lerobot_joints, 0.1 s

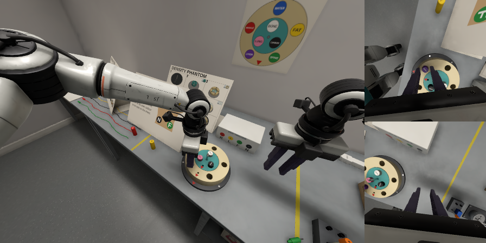R joints 115 72 -111 127 -83 88 -104, 353 -302 138, 2 -1 -100, -38 -93 0, 33. L joints 108 3 -114 91 -71 68 -22, 415 -34 85, 0 0 -100, 98 -20 0, 33. Torso joints 396. Base. Head 0 41. Camera 155 0 513, 75 0 -66, 0 -100 0
{"right_j1.pos": 115.4, "right_j2.pos": 72.1, "right_j3.pos": -110.6, "right_j4.pos": 127.4, "right_j5.pos": -82.8, "right_j6.pos": 88.1, "right_j7.pos": -104.1, "right_grip.pos": 26, "left_j1.pos": 108.3, "left_j2.pos": 2.9, "left_j3.pos": -114.1, "left_j4.pos": 90.6, "left_j5.pos": -70.5, "left_j6.pos": 67.8, "left_j7.pos": -21.7, "left_grip.pos": 26, "t1.pos": 396.3, "forward.pos": 0.0, "left.pos": 0.0, "turn_left.pos": 0.0, "pan.pos": 0.0, "tilt.pos": 41.2}

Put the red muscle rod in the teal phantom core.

{"right_j1.pos": 114.6, "right_j2.pos": 74.6, "right_j3.pos": -110.5, "right_j4.pos": 122.5, "right_j5.pos": -86.2, "right_j6.pos": 89.1, "right_j7.pos": -107.9, "right_grip.pos": 32, "left_j1.pos": 110.8, "left_j2.pos": 7.1, "left_j3.pos": -112.5, "left_j4.pos": 90.5, "left_j5.pos": -68.0, "left_j6.pos": 71.3, "left_j7.pos": -23.4, "left_grip.pos": 33, "t1.pos": 396.2, "forward.pos": -0.1, "left.pos": 0.0, "turn_left.pos": 0.0, "pan.pos": -0.1, "tilt.pos": 41.3}
